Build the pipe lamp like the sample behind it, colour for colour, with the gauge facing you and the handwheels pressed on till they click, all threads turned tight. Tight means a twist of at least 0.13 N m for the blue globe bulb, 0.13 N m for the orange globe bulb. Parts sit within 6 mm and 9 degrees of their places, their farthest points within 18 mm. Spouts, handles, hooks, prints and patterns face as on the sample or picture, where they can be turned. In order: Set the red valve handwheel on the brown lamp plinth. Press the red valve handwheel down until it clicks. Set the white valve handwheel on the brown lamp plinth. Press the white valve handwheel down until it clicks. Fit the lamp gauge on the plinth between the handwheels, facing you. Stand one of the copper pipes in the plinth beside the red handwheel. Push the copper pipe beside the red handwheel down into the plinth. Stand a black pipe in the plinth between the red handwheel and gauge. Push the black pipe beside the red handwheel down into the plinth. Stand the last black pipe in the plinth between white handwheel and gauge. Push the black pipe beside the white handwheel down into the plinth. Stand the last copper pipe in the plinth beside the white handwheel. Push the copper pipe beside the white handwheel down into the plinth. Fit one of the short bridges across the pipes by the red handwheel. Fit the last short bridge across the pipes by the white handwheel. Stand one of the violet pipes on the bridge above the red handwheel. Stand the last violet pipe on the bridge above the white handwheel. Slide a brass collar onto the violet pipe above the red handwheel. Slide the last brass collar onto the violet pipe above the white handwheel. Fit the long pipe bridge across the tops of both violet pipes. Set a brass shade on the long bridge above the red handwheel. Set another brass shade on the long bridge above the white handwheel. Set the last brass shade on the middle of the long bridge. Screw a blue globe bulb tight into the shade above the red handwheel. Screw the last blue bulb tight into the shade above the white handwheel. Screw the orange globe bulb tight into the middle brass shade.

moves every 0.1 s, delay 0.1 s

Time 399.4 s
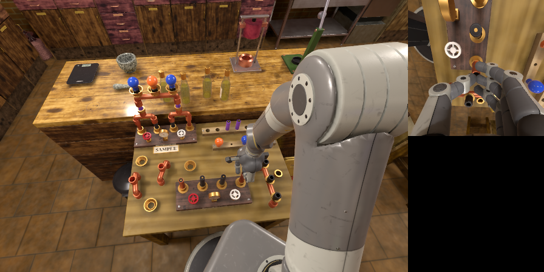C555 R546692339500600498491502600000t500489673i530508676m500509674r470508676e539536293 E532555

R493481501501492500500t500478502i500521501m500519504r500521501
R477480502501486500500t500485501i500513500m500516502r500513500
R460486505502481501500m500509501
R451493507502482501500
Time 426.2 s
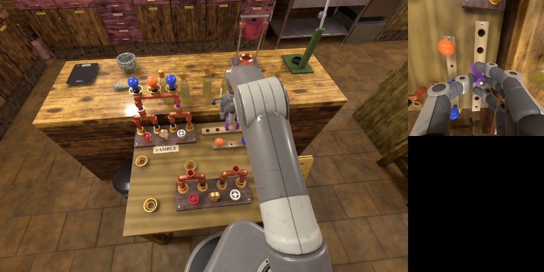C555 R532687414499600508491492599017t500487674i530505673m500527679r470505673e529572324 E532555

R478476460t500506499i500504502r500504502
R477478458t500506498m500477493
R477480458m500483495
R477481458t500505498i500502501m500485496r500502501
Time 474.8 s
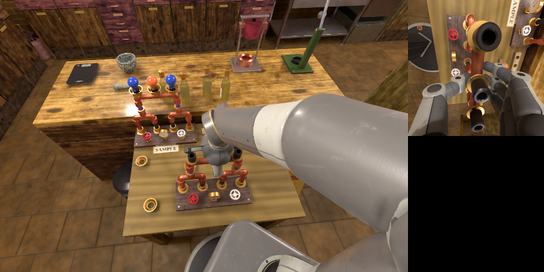C555 R510654334499598517490483598022t500477675i530523678m500523677r470522678e538521253 E532555

Rt500496500i500504500m500504500r500504500
R501498499t500486500i500512500m500512500r500512500
Rt500479501i500519500m500520500r500520500
R500498500t500480501i500518500m500518500r500519500
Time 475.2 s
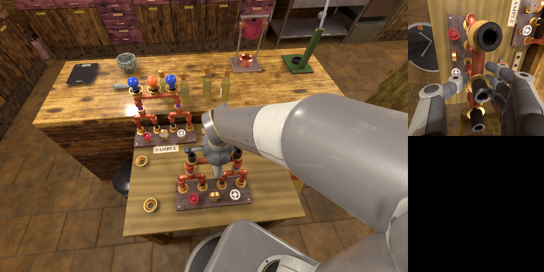C555 R510654334499599517490483598038t500469675i530531678m500531678r470530678e538521253 E532555

R500497500i500512500m500512500
R500494500
R500488500
R500478500t500498500
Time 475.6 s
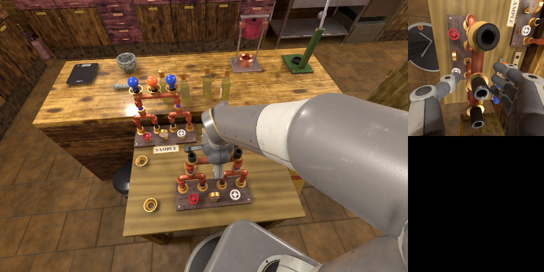C555 R510651334499599517490483598069t500453676i530546678m500546678r470546678e541521251 E532555

R500469501
R497463503499501500500
R491463508
R479471520498502499500
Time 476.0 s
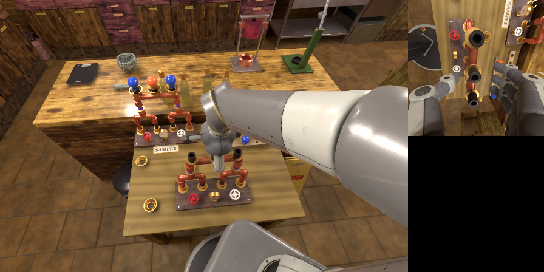C555 R508638335499599517491483598070t500452676i530546678m500546678r470546678e547520247 E532555

R468481530498502498500
R462489535498502498500
R462495535498502499500e452511528
R467507532498503499500e450515529
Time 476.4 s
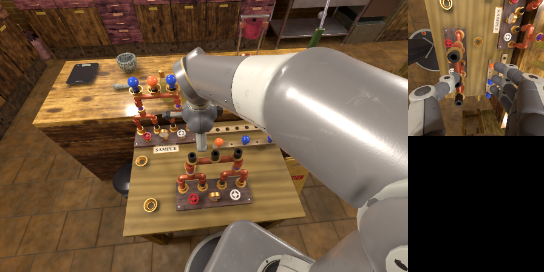C555 R495630348502599514494487599071t500452676i530546678m500546678r470546678e536522254 E532555

R469521529498503499500
R477536523498503499500
R486545516498503500500
R492549508498502500500
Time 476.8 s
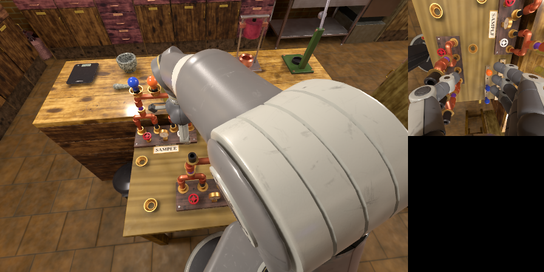C555 R483641360505599509498491600071t500452676i530546678m500546678r470546678e515530268 E532555

R496551504499502500500
R499552502500502500500
R501552501499502500500e481520517
R501552499499502500500
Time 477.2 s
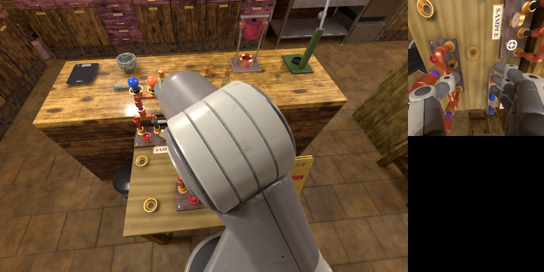C555 R481664362506600506501494600071t500452676i530546678m500546678r470546678e505539279 E532555

R501552499499502500500
R501551500499502500500
R501551500499502500500
R501551500498502500500
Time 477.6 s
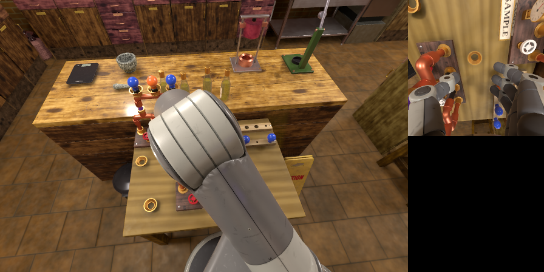C555 R481690362507600503505497600071t500452676i530546678m500546678r470546678e495553290 E532555

R500550499498502500500
R501543500
R501536500500501500500
R500524500500501500500
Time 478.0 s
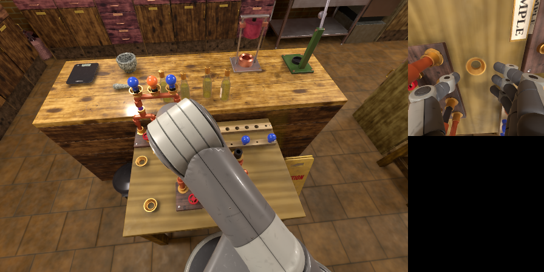C555 R481710362508600500507500600071t500452676i530546678m500546678r470546678e491566299 E532555

R500515499
R500506500
Re497502499
hold
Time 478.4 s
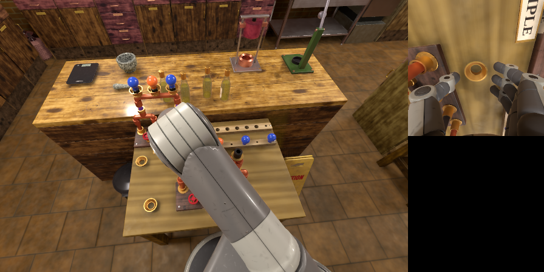C555 R481714362508600500508500600071t500452676i530546678m500546678r470546678e490568301 E532555

hold
R501505499499501500500
R501511499
R501516500
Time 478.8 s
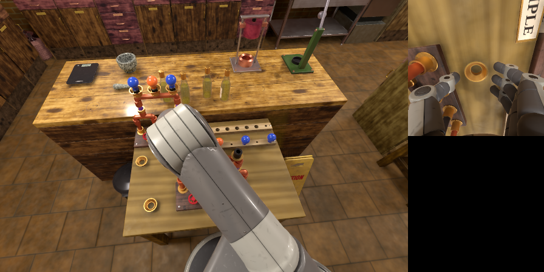C555 R481716362508600499508501600071t500452676i530546678m500546678r470546678e489570302 E532555

R501518500
R501516500
R500512500
hold
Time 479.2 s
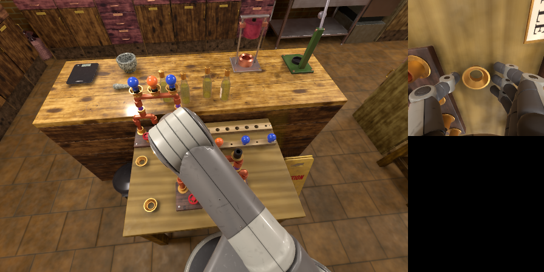C555 R482723362508600499509501600071t500452676i530546678m500546678r470546678e488574304 E532555

hold
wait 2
Rt500508500i500492500m500492500r500492500
Rt500512500i500488500m500488500r500488500
R500500500501500500500t500512500i500488500m500488500r500488500
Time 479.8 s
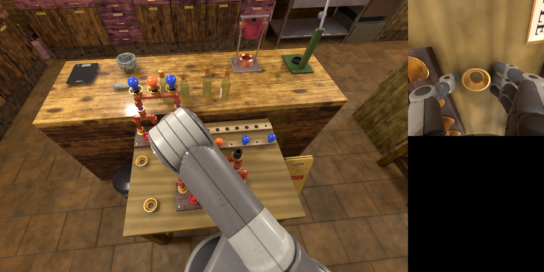C555 R481723362508600499509500600068t500453676i530545678m500545678r470545678e488575304 E532555

R500501499t500512500i500488500m500489500r500489500
Rt500503499i500499500m500499500r500499500
Rt500512496i500497499m500494498r500497499
Rt500523492i500493497m500487496r500492497
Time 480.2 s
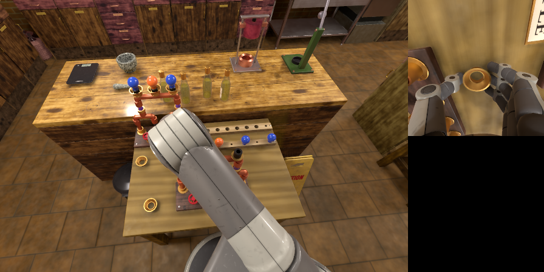C555 R481723362508600500509499600049t500464676i530532678m500536678r470532678e488575304 E532555

Rt500526491i500489497m500483496r500488497
Rt500518494r500491498
Rt500518494i500489498m500477494r500490498
Rt500517495i500492499m500474494r500491499
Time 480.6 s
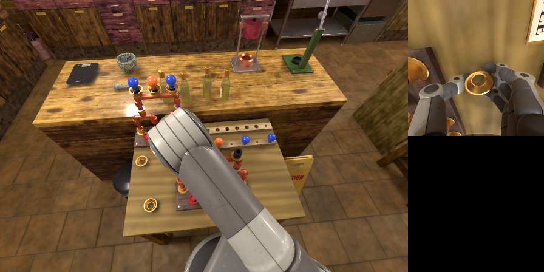C555 R481724361508600500509500600035t500477672i530523675m500535678r470523675e488575304 E532555

R500499500t500514496i500495500r500494499
R500494500t500511497i500500501m500482497r500498500
R500487500t500507499i500504502m500486498r500502501
R501476500500499500500t500503500i500506502m500488498r500504502
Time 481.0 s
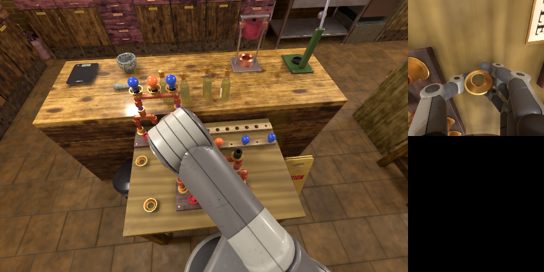C555 R481723361508600500509500600035t500476673i530517674m500534678r470520675e488574303 E532555

R501466500500498500500t500500501i500507502m500490498r500505502
R500456499500498500500t500499501i500506502m500491498r500505501
R500450499501498500500t500498500m500492498
R500448500501498500500t500498500i500503500r500503500
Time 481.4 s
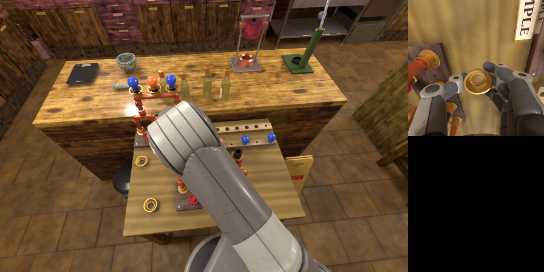C555 R481705361508600501506499600037t500472675i530525677m500533679r470525677e493560296 E532555

R501448500500498499500i500503500m500494499
R500448500500498499500m500496499e510474478
R499448500500498500500t500503499i500500501m500494498e511476478
R500448499500498500500t500506499i500498500m500493499r500498500
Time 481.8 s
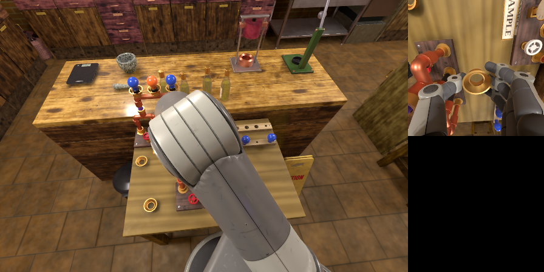C555 R481685361508600502503497600038t500469676i530527677m500531678r470527677e497550288 E532555

R501448500500498499500t500508498i500496499m500491498r500496499
R501448499500498499500
R501448497501498499500t500506499m500492499r500498500
R501448494501498500500t500503500i500501501m500493499r500501501
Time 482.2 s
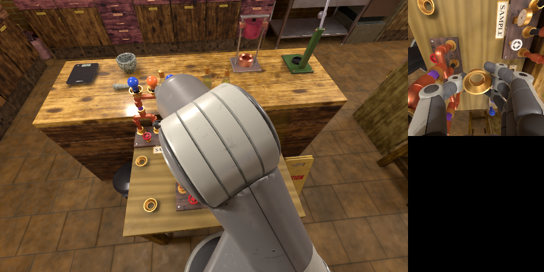C555 R482662361508600503500497600036t500471675i530525677m500531678r470524677e504540279 E532555

R502449490500498500500t500501500i500502501m500494499r500502501
R505452483500498499500
R507458474501497499500t500501500i500502500m500495499r500502500
R510472462501497500500t500501500
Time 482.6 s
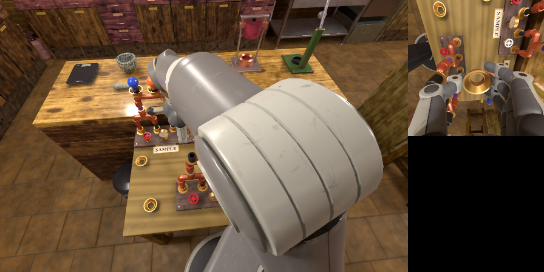C555 R483639356507600505497495600037t500470676i530526678m500531679r470525677e514531269 E532555

R512487455500497500500m500496499
R511498458500497499500t500501500r500501500
R508505465500498499500
R505509477i500501500
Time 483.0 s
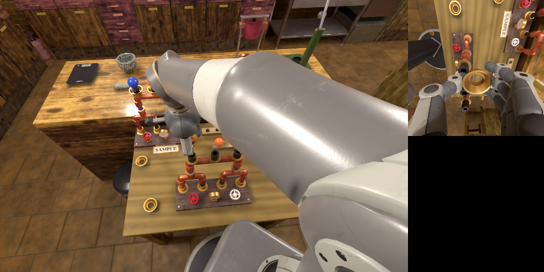C555 R487631339507599508492493599038t500469676i530527678m500531679r470527677e529523256 E532555

R503509490
R501506497500499500500t500501499
R499502500500499500500
hold
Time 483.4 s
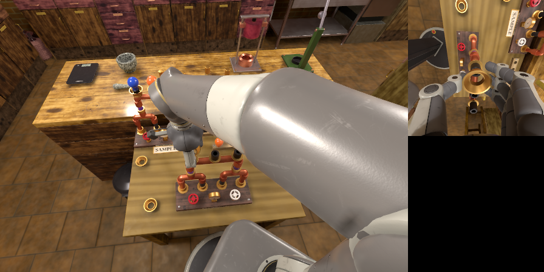C555 R489635332507599508490492599038t500469676i530528678m500531679r470527678e533522253 E532555

Rt500502500i500499500m500495499
R500501500t500505499i500498500m500493498r500498500
R500504500t500507498i500497499
R499508500r500498500
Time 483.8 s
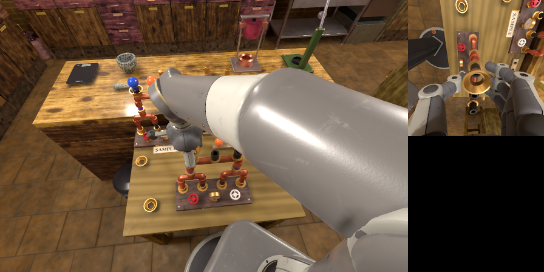C555 R489635332507599508490493599037t500469676i530527678m500530678r470526677e533522253 E532555

R499510500t500504499i500499500m500495499
R499509500501500500500t500502500i500501501r500501500
R500509499t500501500m500495499
R500509499t500501500
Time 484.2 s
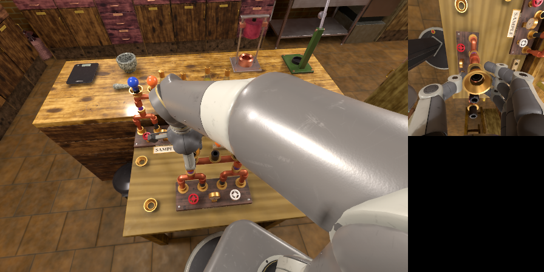C555 R488640332507599509490492599037t500470676i530526678m500531679r470526677e531523254 E532555

R500511500t500501500i500501500m500496499r500501500
R500512500
R501510500t500501500r500501500
R501508500i500501500
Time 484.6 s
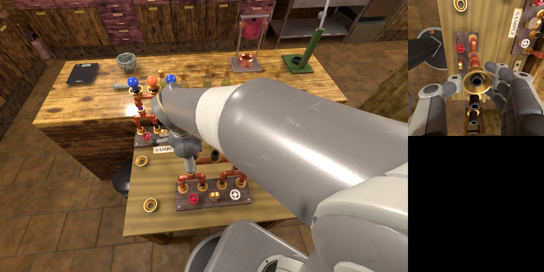C555 R488644332507599509490492599038t500469676i530527678m500531679r470527678e529523255 E532555

R500505500
hold
Rt500502500i500499500m500495499
hold
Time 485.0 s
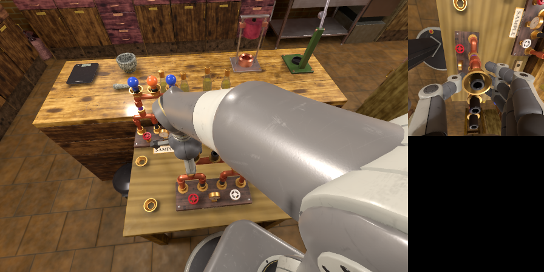C555 R488646332507599509490492599038t500469676i530528678m500530678r470527678e528524256 E532555

hold
Rm500497499
R500499500t500501500m500499500
R500498500t500499500i500501500m500501500r500501500
Rt500498500i500503500m500502500r500503500
R500498499t500496500i500505500m500503500r500504500
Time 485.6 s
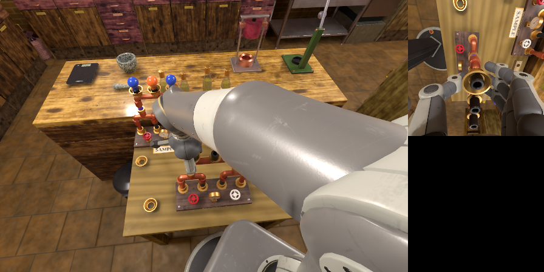C555 R488646332507599509490492599039t500469676i530527678m500531679r470527678e528524256 E532555

Rt500495500i500506500m500504500r500505500
R500498500t500489499i500513500m500512499r500512500
Rt500486499i500515500m500515499r500515500
R500498500m500510499
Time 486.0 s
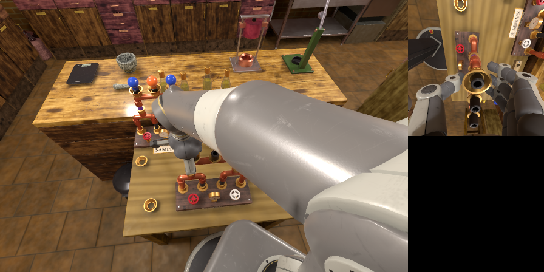C555 R488645332507599509490492599055t500461676i530537678m500539678r470537678e528523256 E532555

R501498500t500493500
R501494500m500501500
R499489499
R492482496
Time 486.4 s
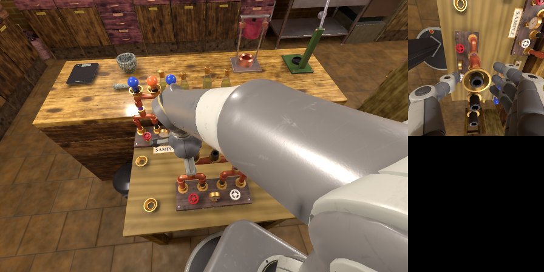C555 R488643332507599509490492599071t500452676i530546678m500546678r470546678e530523255 E532555

R483479493499500501500
R469485488
R457494483499500500500
R451501480499500500500e483504507
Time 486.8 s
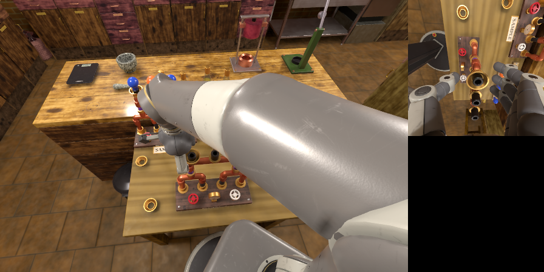C555 R478636328506600508491493599071t500452676i530546678m500547678r470546678e527523254 E532555

R451504480499500501500e483505509
R454506481
R454510481498500502500
R456519482e476511512
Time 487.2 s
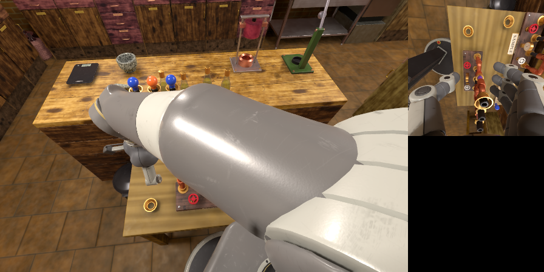C555 R456638319505600506491494599071t500452676i530546678m500547678r470546678e518527257 E532555

R462528485499500502500
R471537488499500502500
R477544490499500502500
R484549494499500502500
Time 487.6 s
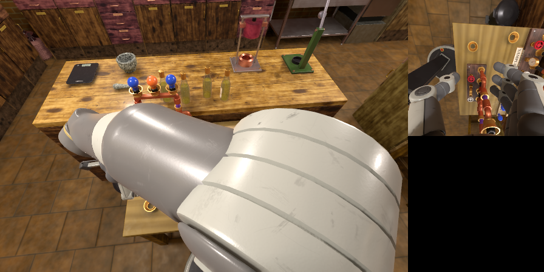C555 R440652313504600504491496600071t500452676i530546678m500547678r470546678e506533263 E532555

R491551497499500502500
R497552499499500502500
R500552500499500502500
R502553501
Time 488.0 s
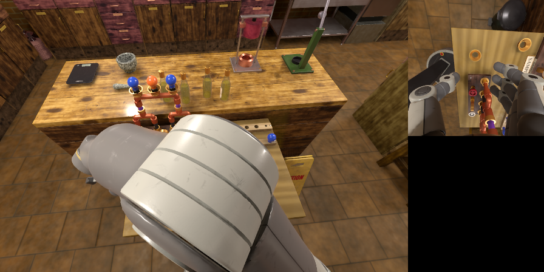C555 R436672311503600502491498600071t500452676i530546678m500547678r470546678e497539268 E532555

R502552501499500502500
R501552501
R502551501
R502546501500500502500
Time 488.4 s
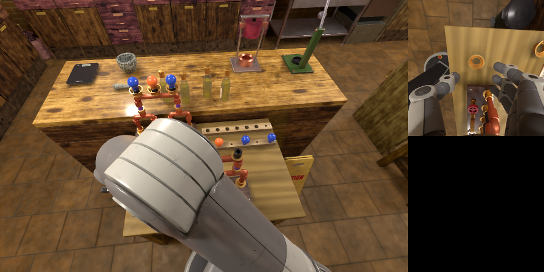C555 R436698311502600500491500600071t500452676i530546678m500547678r470546678e485553277 E532555

R502538501
R502526501500500501500
R501515500
R501506500
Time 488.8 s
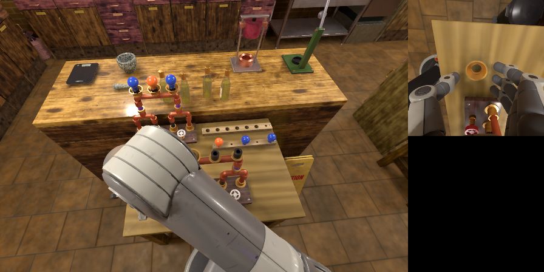C555 R437712311501600500491500600071t500452676i530546678m500547678r470546678e481560281 E532555

hold
hold
hold
R500505500
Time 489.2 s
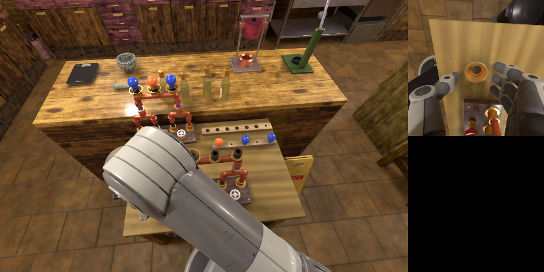C555 R437714311500600500491500600071t500452676i530546678m500547678r470546678e481561282 E532555

R501511501
R501517501
R500519501
R500516500
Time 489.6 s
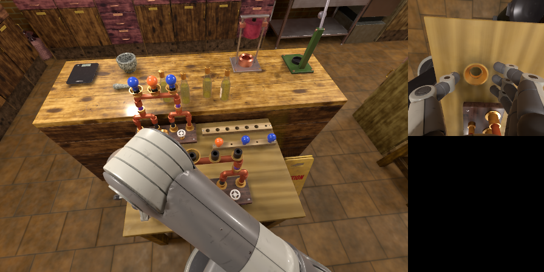C555 R437719312500600500491500600071t500452676i530546678m500547678r470546678e479565283 E532555

R501511499
R501506499
R500501500
hold
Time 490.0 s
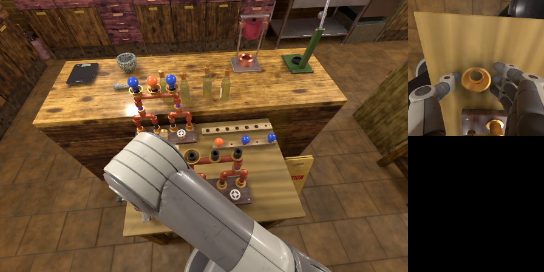C555 R437724312500600500491500600071t500452676i530546678m500547678r470546678e477568285 E532555

hold
Rt500508500i500492500m500492500r500492500
R500499500t500512500i500488500m500488500r500488500
Rt500512500i500488500m500488500r500488500
R500501499t500512500i500489500m500488500r500489500
Rt500504499i500498500m500498500r500499500
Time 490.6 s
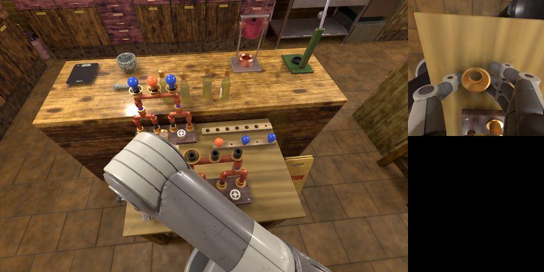C555 R437724312500600500491500600052t500461676i530536678m500537678r470536678e477568285 E532555

R500500500t500513497i500494499m500494499r500495499
Rt500523492i500490497m500488497r500490497
Rt500528490i500486496m500484496r500486496
Rt500520492i500490497m500484495
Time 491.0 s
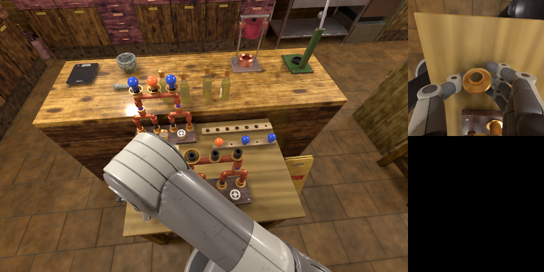C555 R437724312500600500491500600037t500472674i530528677m500532678r470528677e477568285 E532555

Rt500517495i500492499m500478495r500492499
Rt500512497i500496500m500482497r500497501
R500499500t500508499i500499501m500484498r500501502
R500494500499499500500t500504500i500502501m500487498r500504502
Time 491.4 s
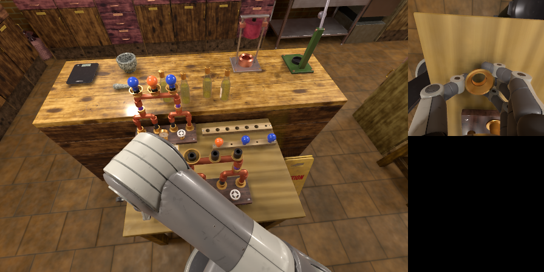C555 R437724312500600500491500600035t500476673i530519675m500534678r470518675e477568285 E532555

R500488500t500501500i500504501m500489498r500505501
R500476500500500500500t500499500i500505501m500491498r500505501
R501465499t500498500i500505501m500492498r500504501
R500455500501500500500t500498501i500504501m500493499r500504501
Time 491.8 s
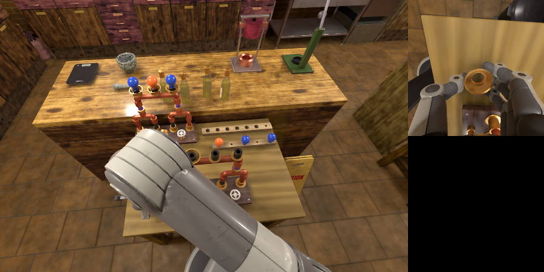C555 R437718311500600500490500600037t500473675i530522676m500533679r470523677e479564283 E532555

R501450500i500503501m500495499
R500447500500500500500t500499500
R500447500r500502500e521470481
R500447500i500501500m500497499e521473480
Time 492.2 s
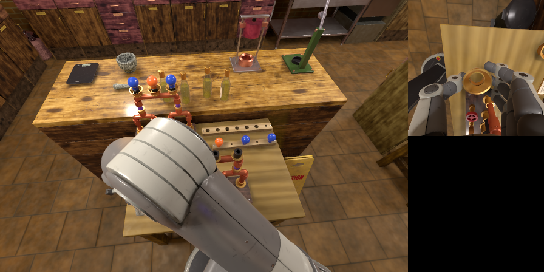C555 R437693312499600501490499600038t500469676i530526678m500531678r470527678e491547275 E532555

R500447499501500499500t500501500m500496499e523476483
R500447500t500504499i500499500m500494499r500498500e524478484
R501447501t500508498i500497499m500493498r500496499e523480485
R503448501t500509498m500493498
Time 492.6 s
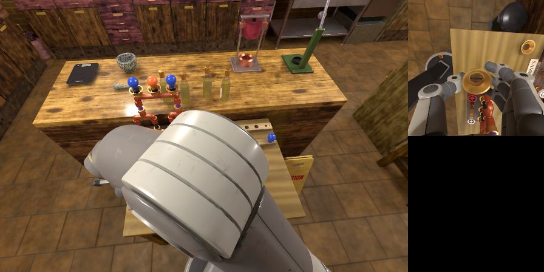C555 R437673312499600502491498600038t500469676i530527678m500531678r470528678e499538269 E532555

R507448502500500500500t500507499
R514450504t500504499m500494499
R521453506501500499500t500501500i500501501m500494499r500501501
R529459509m500495499r500502501
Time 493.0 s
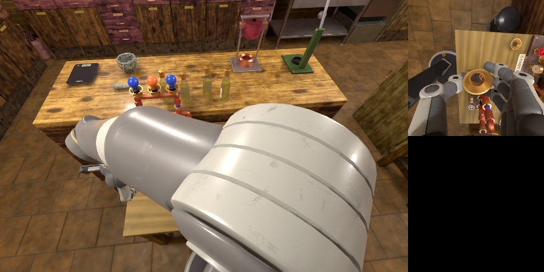C555 R440650313499600502490497600036t500471675i530524677m500532678r470524677e511530262 E532555

R537466511t500499500i500502501
R544476512500500500500r500502500
R548485514m500496499
R550492514i500501500
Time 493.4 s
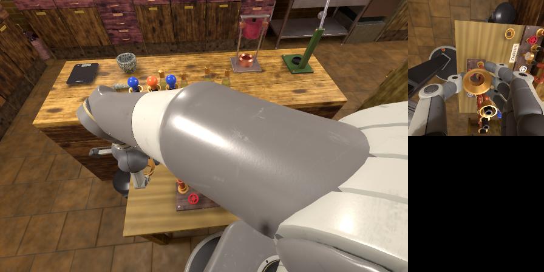C555 R456634317499600504490496599038t500469676i530526678m500531678r470526678e526524256 E532555

R551496514501500499500t500502500m500496499
R551498515t500504499i500499500m500495499r500499500
R551498515m500494499r500498500
R551498514t500504499
